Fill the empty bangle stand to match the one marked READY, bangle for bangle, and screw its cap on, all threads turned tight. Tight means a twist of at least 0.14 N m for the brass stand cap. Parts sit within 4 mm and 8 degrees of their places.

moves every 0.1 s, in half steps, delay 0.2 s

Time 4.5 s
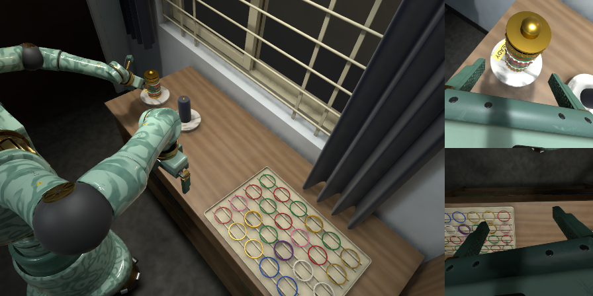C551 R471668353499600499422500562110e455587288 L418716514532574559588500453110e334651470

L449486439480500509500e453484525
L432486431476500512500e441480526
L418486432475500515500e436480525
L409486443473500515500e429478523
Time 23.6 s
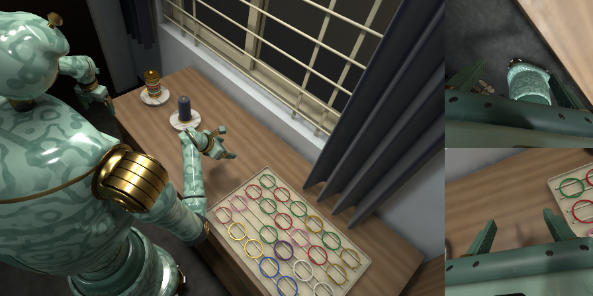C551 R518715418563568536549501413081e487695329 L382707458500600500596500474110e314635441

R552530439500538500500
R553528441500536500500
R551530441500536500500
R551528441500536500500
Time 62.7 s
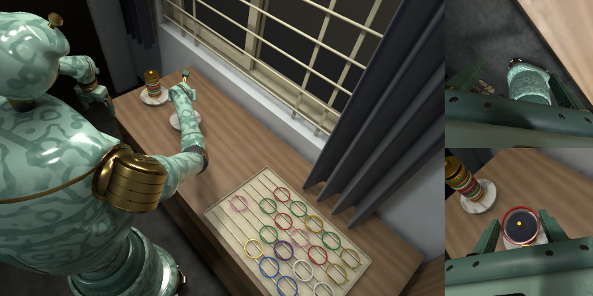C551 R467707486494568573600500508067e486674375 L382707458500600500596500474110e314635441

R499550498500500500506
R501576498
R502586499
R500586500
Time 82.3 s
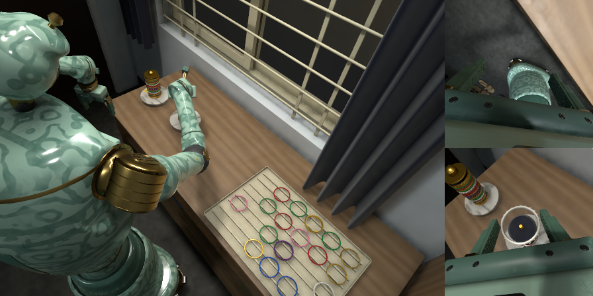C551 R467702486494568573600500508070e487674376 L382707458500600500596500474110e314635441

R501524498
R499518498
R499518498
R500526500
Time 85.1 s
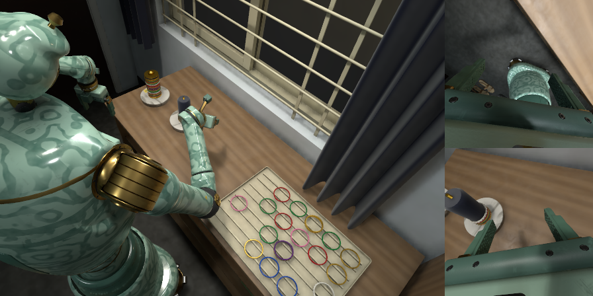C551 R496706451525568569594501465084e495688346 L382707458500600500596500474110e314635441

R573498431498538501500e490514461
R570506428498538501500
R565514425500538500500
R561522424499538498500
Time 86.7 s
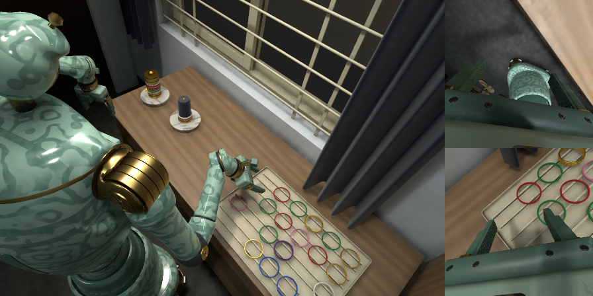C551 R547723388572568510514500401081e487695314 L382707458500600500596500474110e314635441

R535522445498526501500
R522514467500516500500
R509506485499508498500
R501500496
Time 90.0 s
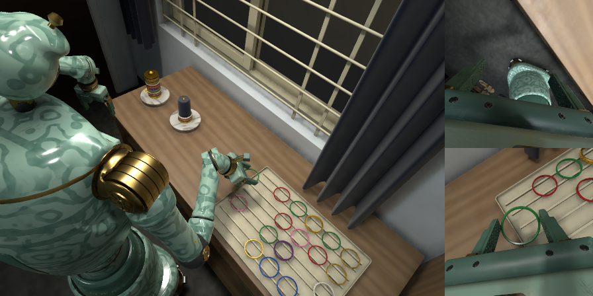C551 R538721397569568523533499406067e488695312 L382707458500600500596500474110e314635441

R430472589500462500500
R430472589500462500500
R430472587502462501500
R430472587502462501500
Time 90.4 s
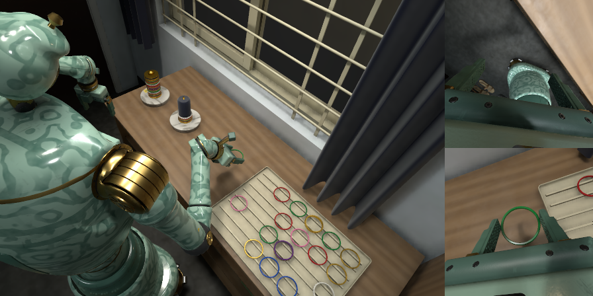C551 R523716416560568542558499419067e490695321 L382707458500600500596500474110e314635441

R432472586500462500500
R430470589500462500500
R430470587501462502500e502486564
R430470587501462502500e501482566
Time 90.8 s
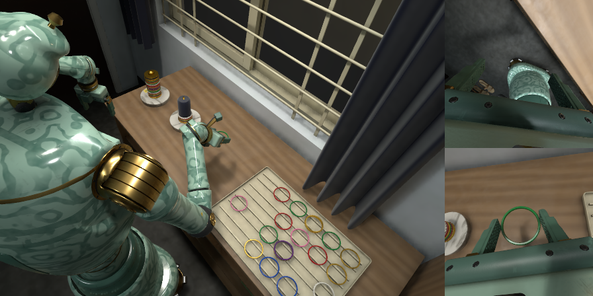C551 R507709435546568557579499438067e492693334 L382707458500600500596500474110e314635441

R430472587501462502500e503476567
R430474587501462502500e503472567
R430476587502460501500e501468568
R428482587502462499500
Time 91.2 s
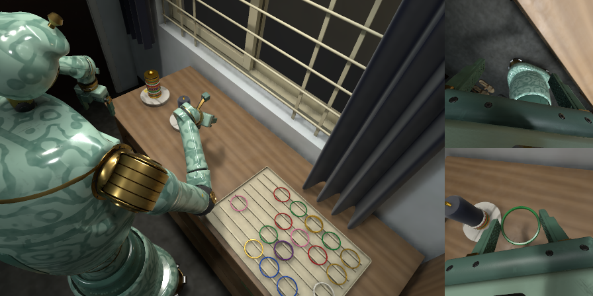C551 R492704455527569567593500463067e492689349 L382707458500600500596500474110e314635441

R428486587500462500500
R431492584501462502500
R435496577501466502500
R451498558501474502500
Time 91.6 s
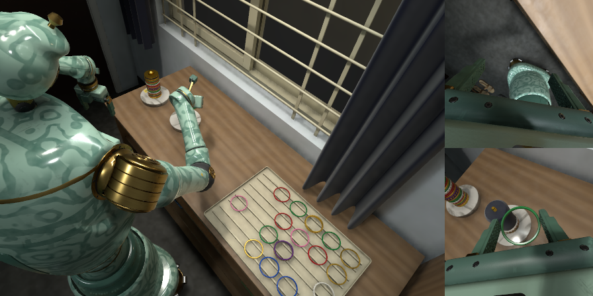C551 R478701472510568572599499487067e491681364 L382707458500600500596500474110e314635441

R468500537501484502500
R484500517502492501500
hold
R502498499500500500500
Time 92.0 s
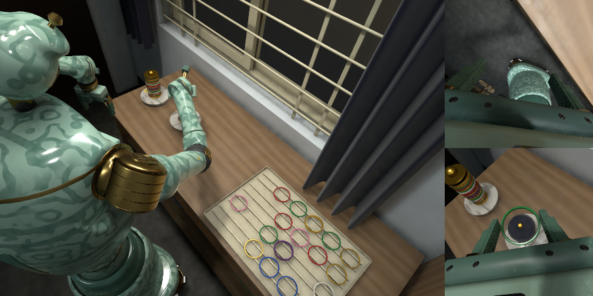C551 R467701485494568573600500508067e488673376 L382707458500600500596500474110e314635441

hold
hold
R500510500
R500520500
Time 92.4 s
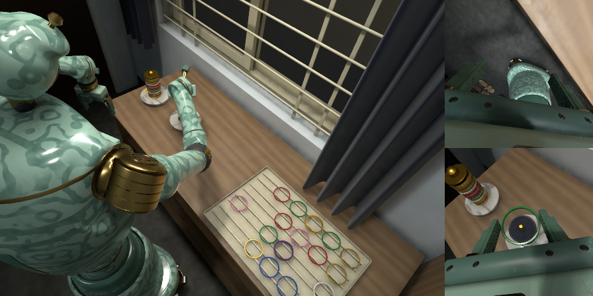C551 R467701485494568573600500508067e488672376 L382707458500600500596500474110e314635441

R500528500
R498528501e489510497
R498524499
R499518498
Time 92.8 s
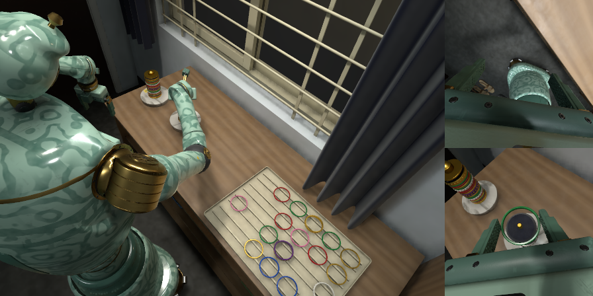C551 R467705486494568573600500508067e488673376 L382707458500600500596500474110e314635441

R502516499
R499522498
R499538498
R500554500
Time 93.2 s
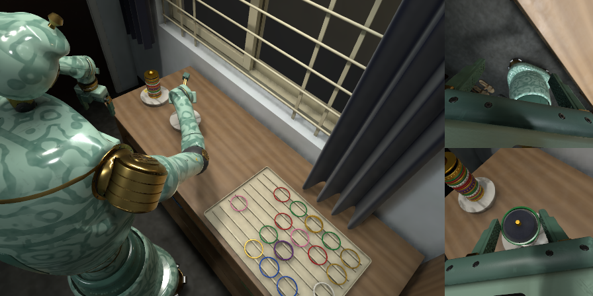C551 R467710486494568573600500508067e486674375 L382707458500600500596500474110e314635441

R500562500
R500562500
R500552500
R499532498500500500514
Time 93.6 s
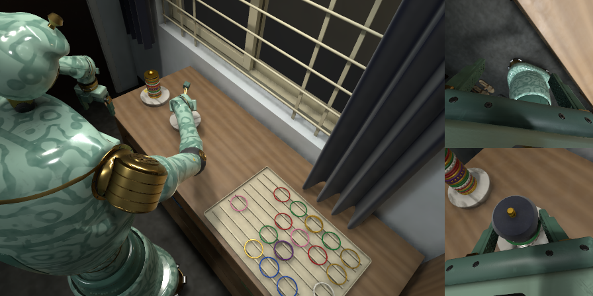C551 R467722486494568573600500508067e484675375 L382707458500600500596500474110e314635441

R499514498
hold
hold
R501496496
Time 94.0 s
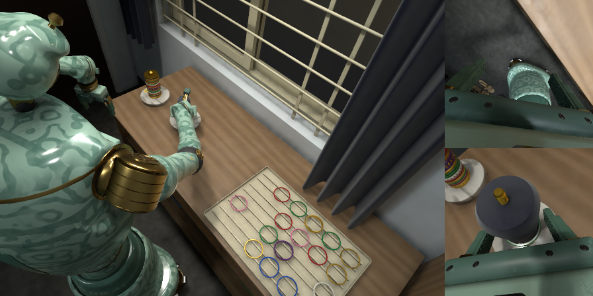C551 R467728486494568573600500508081e482676376 L382707458500600500596500474110e314635441

R502490485
R503480470
R507466449e531534444
R514458426
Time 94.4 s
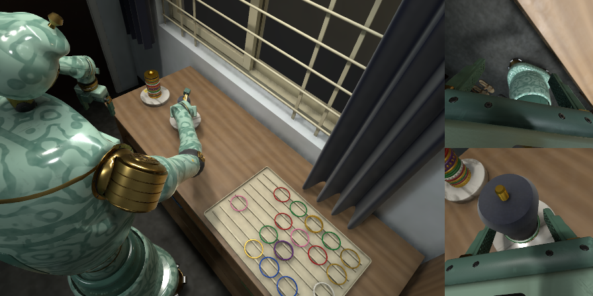C551 R467727484494568573600500508081e483677374 L382707458500600500596500474110e314635441

R535466419500508500500
R558480421500516500500
R573496425500526500500e526526425
R581504429500534500500e510526429
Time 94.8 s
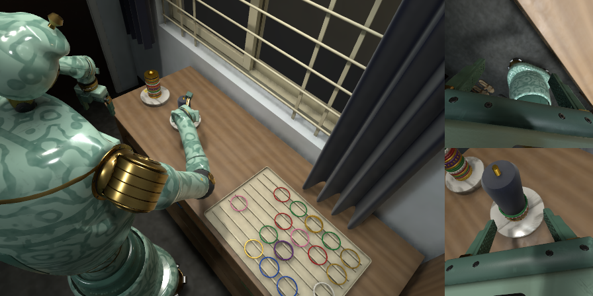C551 R472719468497568573600500504081e491684360 L382707458500600500596500474110e314635441

R583508431500536500500e505522433
R585510430500536500500
R586510432500538500500
R586508432500538500500
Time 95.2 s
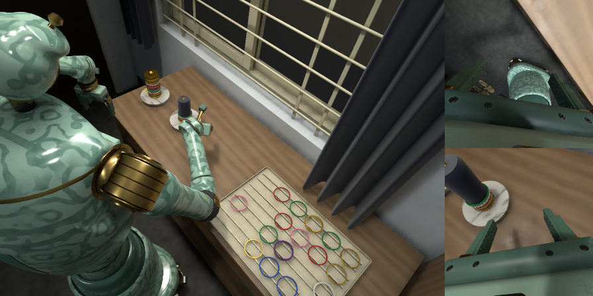C551 R490720452514568572598500480081e495689344 L382707458500600500596500474110e314635441

R585508430499538498500e497510447
R585508428499538498500e491510451
R585510428500538500500e494506454
R585510428500538500500e495504458
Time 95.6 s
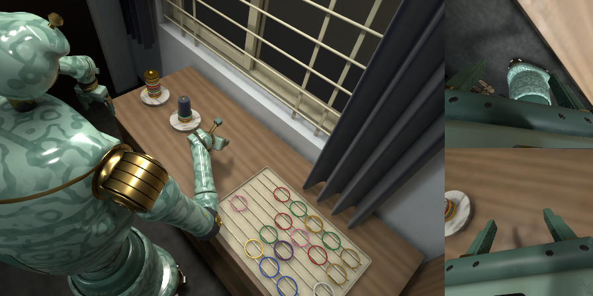C551 R508722437534568565589500454081e496692331 L382707458500600500596500474110e314635441

R585508428499538498500
R585508428499538498500
R585508430500538500500
R585508428500538500500
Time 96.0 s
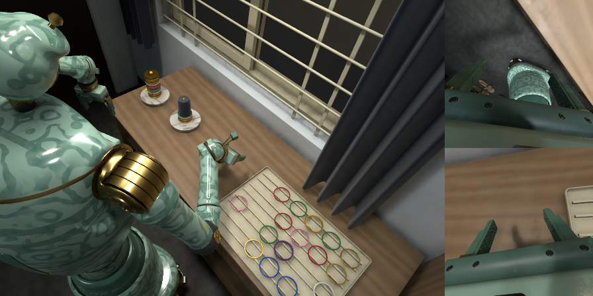C551 R526724421551568553572500431081e495692321 L382707458500600500596500474110e314635441

R585510428498538501500
R583510429498538501500e493502487
R583508429500538500500
R582508427499538498500
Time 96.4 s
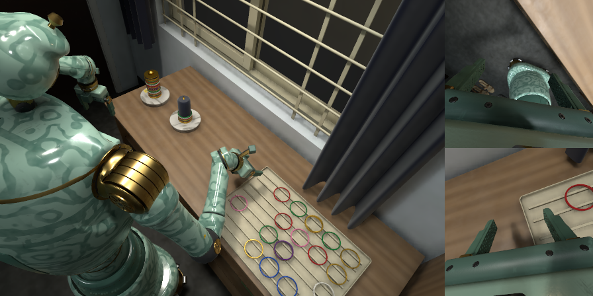C551 R545726406563568537550500414081e496692315 L382707458500600500596500474110e314635441

R582508427499538498500
R580508427500538500500
R581508429500538500500
R581508429498538501500
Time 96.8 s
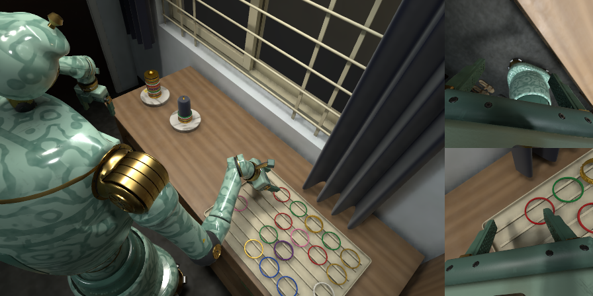C551 R561727392570568520528500404081e496692314 L382707458500600500596500474110e314635441

R579506430498536501500
R572506436500534500500
R553504451500526500500
R535502468500516500500
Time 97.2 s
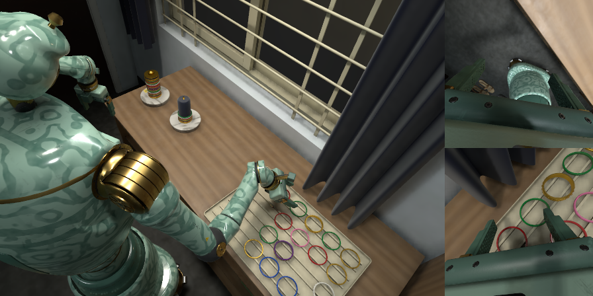C551 R578729377573568500500500400081e499690316 L382707458500600500596500474110e314635441

R517500485499508498500
hold
R498500501500500500500
hold
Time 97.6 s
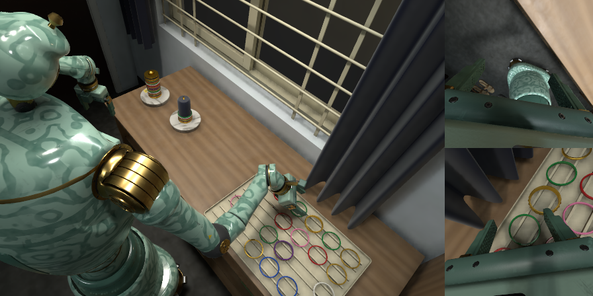C551 R587730369573568490486500401081e502688318 L382707458500600500596500474110e314635441

hold
R499508498
R499518498
R499528498
R498534499
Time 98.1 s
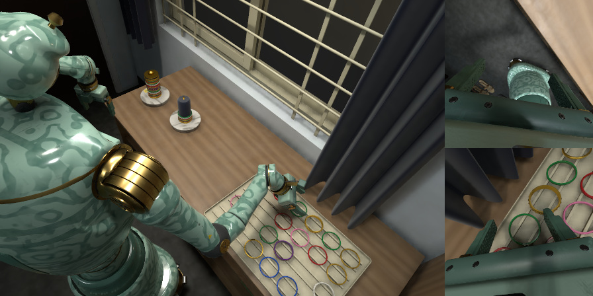C551 R587731369572568490486500401081e502689318 L382707458500600500596500474110e314635441

R498532499
R499522498
R500512500
R500506500
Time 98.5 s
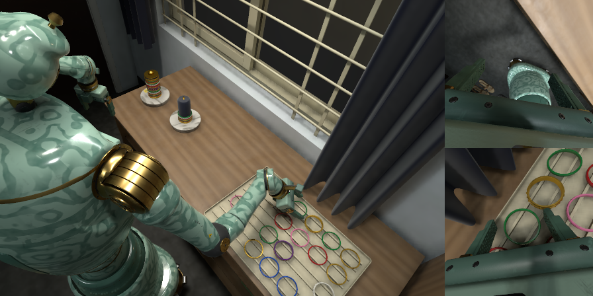C551 R587738368573568489486500401081e502689319 L382707458500600500596500474110e314635441

hold
hold
R500498500500500500484
hold
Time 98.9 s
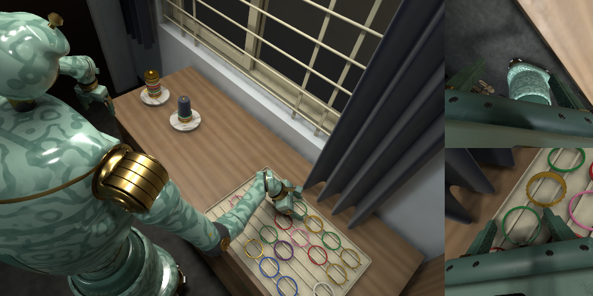C551 R587740368572568490486500401081e502689319 L382707458500600500596500474110e314635441

hold
R500500500500500500497
hold
hold
R499498498500500500496
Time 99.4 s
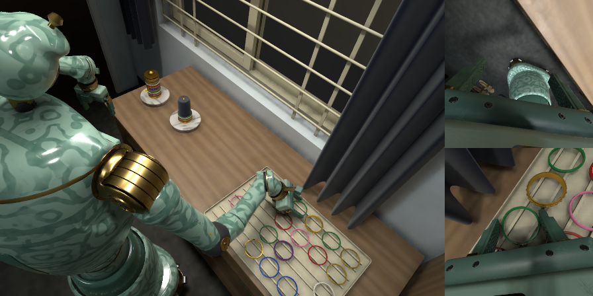C551 R587740369573568489486500401066e502689319 L382707458500600500596500474110e314635441

R498484501500496500508
R497466503500490500500e497502480
R482448517500480500500e493502473
R464438536500474500500
R444450554500470500500
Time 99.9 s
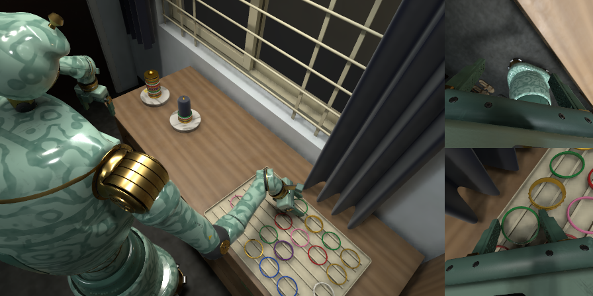C551 R586735369573568494491500400066e502689317 L382707458500600500596500474110e314635441

R429468570500468500500
R425476577500468500500
R423478578500468500500
R421478577500468500500
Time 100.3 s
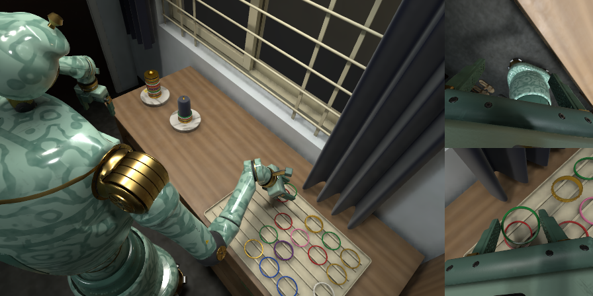C551 R573725383572568510514500401066e500690313 L382707458500600500596500474110e314635441

R421476577500468500500
R421476578502466501500
R423478576502466501500
R423478576500468500500e491506529
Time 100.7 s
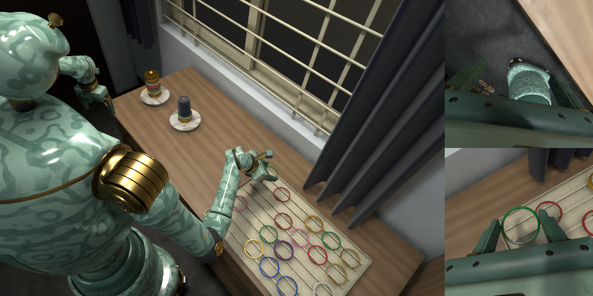C551 R556720400568568527538499407066e497691315 L382707458500600500596500474110e314635441

R421476577500468500500e489506538
R421476577500468500500e495502536
R421476577500466500500e498500540
R421476577501466502500
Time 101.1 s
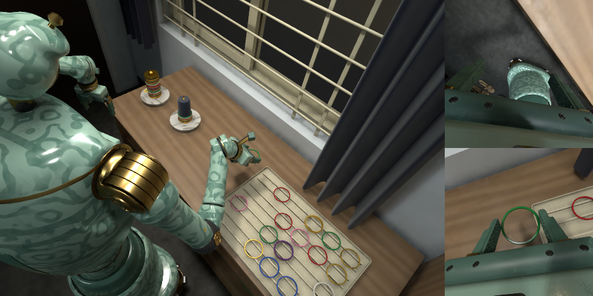C551 R539715416559568543559499420066e496692322 L382707458500600500596500474110e314635441

R421476577502468501500
R421476577502468499500
R421476577500466500500
R422476574501466502500e494490555
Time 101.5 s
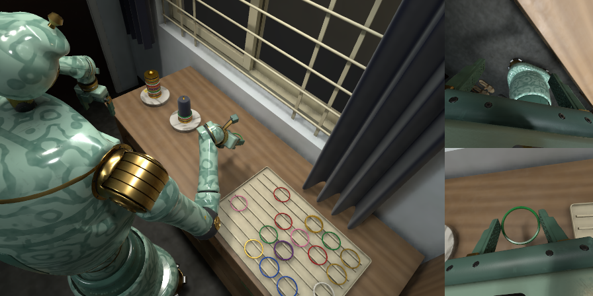C551 R521710434547568556577500436066e495692331 L382707458500600500596500474110e314635441

R420476575501468502500e490490556
R420476575500468500500e491486560
R420478575500468500500e493480560
R420480575501468502500e491476560
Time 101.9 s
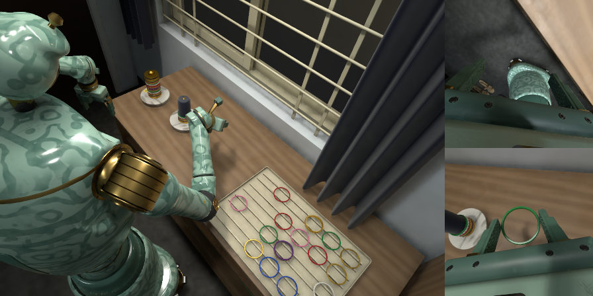C551 R504705450531568566591500457066e494690344 L382707458500600500596500474110e314635441

R420482575501466502500e489474561
R420486575501466502500e487472561
R420490573500468500500e483468562
R422494572502470499500e479464561
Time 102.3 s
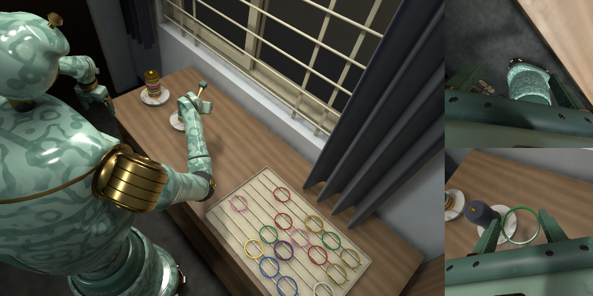C551 R486701467514568572598500481066e492685358 L382707458500600500596500474110e314635441

R426498567502470501500e478462557
R445500550501478502500e483470544
R467500531501486502500e487480528
R485500514
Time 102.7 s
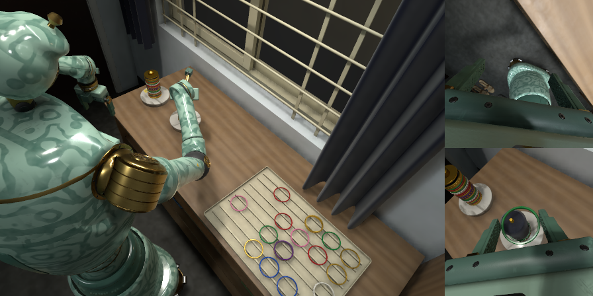C551 R471700481499568573600500502066e487677372 L382707458500600500596500474110e314635441

R497500503500498500500
hold
hold
R501508498
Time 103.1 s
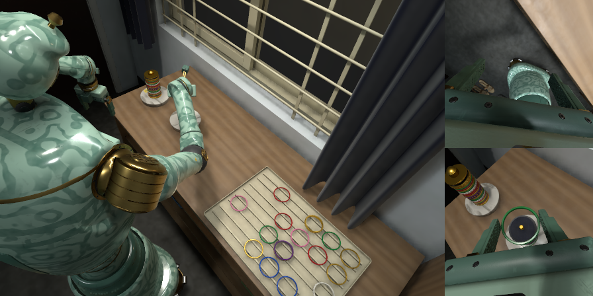C551 R467701486494568573600500508066e485674376 L382707458500600500596500474110e314635441

R501518498
R501524498
R499526498
R499522498
